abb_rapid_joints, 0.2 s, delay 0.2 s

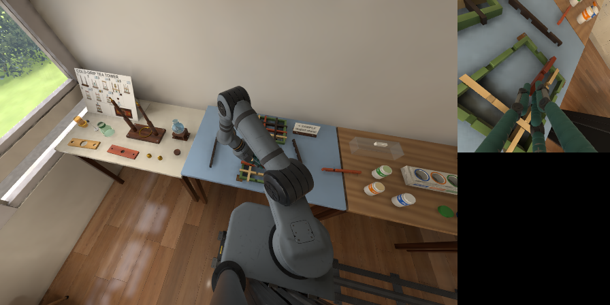R joints -23 -21 71 104 151 -54 100, 447 93 49, 0 -68 -73, -1 -73 68, 14. Torso joints 838. Base. Camera 6 184 876, 50 11 -86, 22 -98 0
MoveAbsJ [-23.3,-20.6,71.3,104.4,151.0,-53.7,100.5], vmax, fine, tool0;
g_MoveTo 14.4;
Set_torso [838.5];
Set_base [0.0,0.0,0.0];

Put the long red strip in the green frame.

MoveAbsJ [-23.3,-20.4,73.4,102.9,150.4,-53.1,101.0], vmax, fine, tool0;
g_MoveTo 0.4;
